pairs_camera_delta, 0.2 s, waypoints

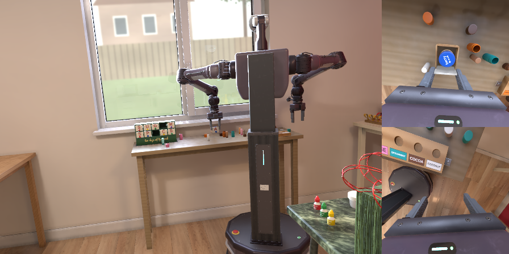R 767 -50 2010, 7 98 18, 87 -15 47, 90. L 186 10 2112, 8 98 17, 99 -10 13, 51. Base. Camera 481, -7 -98 -17

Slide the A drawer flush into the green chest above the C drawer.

R: position x=+0 y=+0 z=+0 | L: position x=-46 y=-9 z=-15 rotation rx=-0.1 ry=+0.0 rz=+0.0 grip=-8 | base forward=+0 left=+0 turn_left=+0.0
